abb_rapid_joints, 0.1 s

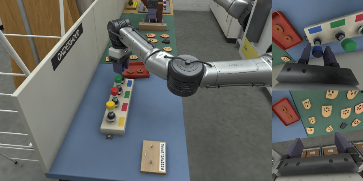R joints 112 43 -93 96 -73 100 -126, 529 -227 242, 0 0 -100, 0 -100 0, 94. L joints 88 19 -79 68 84 -99 -157, 639 103 110, 0 0 -100, 43 90 0, 39. Torso joints 185. Camera 497 900 608, 8 -79 -61, -99 -10 1
T_ROB_R: MoveAbsJ [111.5,43.0,-93.0,95.6,-73.1,100.0,-126.3], vmax, fine, tool0;
T_ROB_R: g_MoveTo 94.0;
T_ROB_L: MoveAbsJ [87.7,18.6,-78.6,68.3,83.9,-99.3,-156.6], vmax, fine, tool0;
T_ROB_L: g_MoveTo 39.3;
Set_torso [185.1];

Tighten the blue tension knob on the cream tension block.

T_ROB_R: MoveAbsJ [111.7,42.9,-92.9,95.4,-73.0,100.2,-126.4], vmax, fine, tool0;
T_ROB_L: MoveAbsJ [88.0,18.6,-78.6,68.1,84.2,-99.4,-130.2], vmax, fine, tool0;
Set_torso [182.6];
